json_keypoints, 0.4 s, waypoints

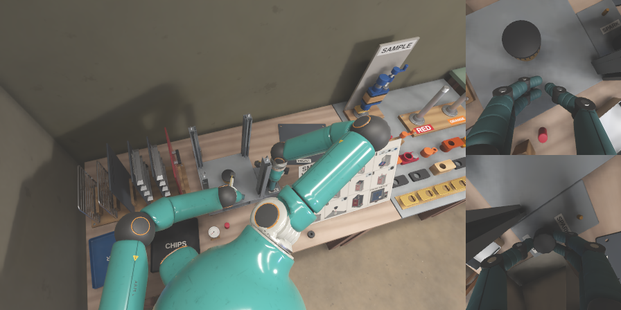R 183 -479 86, 0 0 -100, 50 -87 0, 28, tips 0 -23 145, 12 22 146, -12 22 146. L 267 -330 81, 21 -37 -91, -87 -49 0, 4, tips 0 11 145, 12 -10 147, -12 -10 147. Base. Camera -19 -18 1109, 34 -37 -86, -73 -68 1
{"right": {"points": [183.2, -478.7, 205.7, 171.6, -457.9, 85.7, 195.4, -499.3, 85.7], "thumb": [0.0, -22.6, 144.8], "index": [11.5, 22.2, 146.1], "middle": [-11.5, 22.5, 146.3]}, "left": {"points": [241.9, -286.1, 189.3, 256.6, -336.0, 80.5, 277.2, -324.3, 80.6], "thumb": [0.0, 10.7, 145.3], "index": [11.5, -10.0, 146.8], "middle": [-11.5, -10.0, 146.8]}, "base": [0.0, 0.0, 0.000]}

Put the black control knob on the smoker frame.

{"right": {"points": [183.2, -478.8, 204.1, 169.3, -454.1, 84.1, 197.5, -503.4, 84.1], "thumb": [0.0, -27.9, 145.0], "index": [11.5, 27.1, 146.1], "middle": [-11.5, 27.2, 146.3]}, "left": {"points": [242.0, -286.1, 189.4, 256.5, -336.1, 80.6, 277.5, -324.2, 80.6], "thumb": [0.0, 11.0, 145.4], "index": [11.5, -10.4, 146.7], "middle": [-11.5, -10.4, 146.7]}, "base": [-0.1, -0.1, 0.000]}
